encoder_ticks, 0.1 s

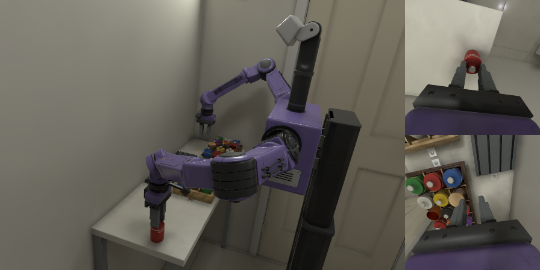R joints 142 41 15 102 -36 -64 129, 501 -339 123, 0 0 -100, 100 3 0, 30. L joints 143 77 19 122 -67 -82 63, 402 358 70, 0 0 -100, -3 100 0, 30. Torso joints 727. Base. Camera 38 1037 677, 31 -88 -36, -93 -36 9
3659,2509,2216,3205,1639,1322,3516,30,3680,2927,2266,3434,1286,1113,2767,30,727,0,0,2048

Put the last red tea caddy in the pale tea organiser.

3658,2509,2216,3204,1640,1322,3515,30,3679,2926,2267,3433,1286,1115,2766,30,727,0,0,2048
